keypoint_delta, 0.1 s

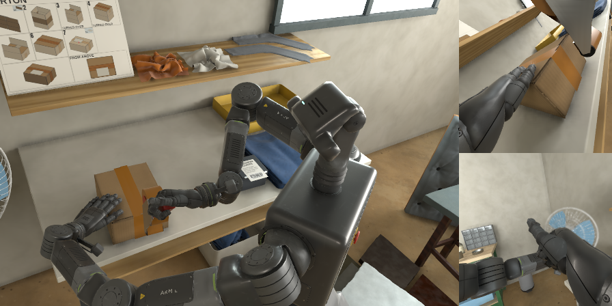R -107 709 629, -46 44 -77, -84 -49 22, 0, tips 68 94 80, 22 44 72, 5 40 69, -11 40 71, -29 47 80. L -296 957 830, 14 90 42, -28 44 -85, 29, tips 56 -104 74, 27 -143 96, 5 -153 102, -17 -145 98, -40 -123 85. Base. Camera 1805, 6 60 80, 99 -10 0

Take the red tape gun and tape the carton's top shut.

R512487512505502499505502498t496502500i500500497m500502495r499501496l500499497 L501498500500500499498506493t499500500i500503503m502505505r500502502l500500500 B500500500
